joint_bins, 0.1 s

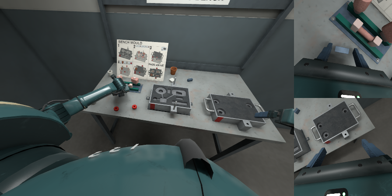R joints 12 70 -10 124 -129 77 44, 460 -382 223, 57 -9 -82, -14 -99 1, 110. L joints 33 43 -45 83 -160 72 72, 559 386 33, 44 35 -83, 64 -77 1, 64. Torso joints 437. Base. Camera 104 26 583, 63 22 -74, 33 -95 0

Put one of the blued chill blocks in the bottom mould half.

128 128 128 128 128 128 128 255 128 128 128 127 128 127 128 149 128 128 128 128
